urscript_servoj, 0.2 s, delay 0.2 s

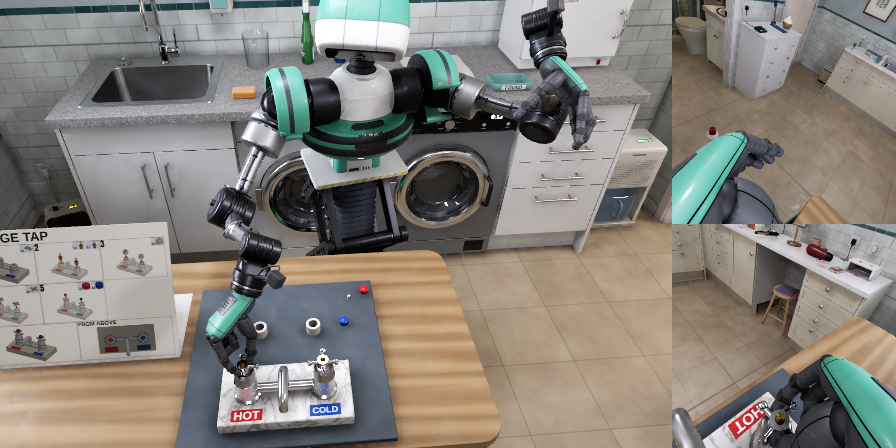R joints 42 36 -13 87 8 -90 84, 619 -430 132, 38 11 -92, 27 -96 -1, 6, tips 11 30 123, 22 58 126, 7 45 62, -10 43 56, -22 42 51. L joints 84 41 -26 107 57 -107 102, 525 192 480, 43 -65 -63, -72 -67 19, 96, tips 15 12 123, 21 -106 124, 4 -106 125, -13 -107 122, -28 -104 102. Torso joints 290. Base. Camera 1210 -414 923, -75 22 -63, 28 96 -1
servoj([0.7296, 0.6314, -0.2275, 1.5213, 0.1341, -1.5652, 1.4624]) # right
rq_move(238) # right
set_thumb([0.011, 0.030, 0.123]) # right
set_index([0.022, 0.058, 0.126]) # right
set_middle([0.007, 0.045, 0.062]) # right
set_ring([-0.010, 0.043, 0.056]) # right
set_little([-0.022, 0.042, 0.051]) # right
servoj([1.4631, 0.7145, -0.4492, 1.8639, 0.9880, -1.8674, 1.7888]) # left
rq_move(0) # left
set_thumb([0.015, 0.012, 0.123]) # left
set_index([0.021, -0.106, 0.124]) # left
set_middle([0.004, -0.106, 0.125]) # left
set_ring([-0.013, -0.107, 0.122]) # left
set_little([-0.028, -0.104, 0.102]) # left
set_torso([0.290])
set_base([0.000, 0.000, 0.0000])

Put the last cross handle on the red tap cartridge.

servoj([0.7759, 0.5809, -0.2625, 1.4765, 0.0249, -1.6525, 1.5832]) # right
rq_move(255) # right
set_thumb([0.017, 0.051, 0.117]) # right
set_index([0.020, 0.037, 0.116]) # right
set_ring([-0.011, 0.043, 0.056]) # right
set_little([-0.021, 0.042, 0.051]) # right
set_base([0.000, 0.000, 0.0001])
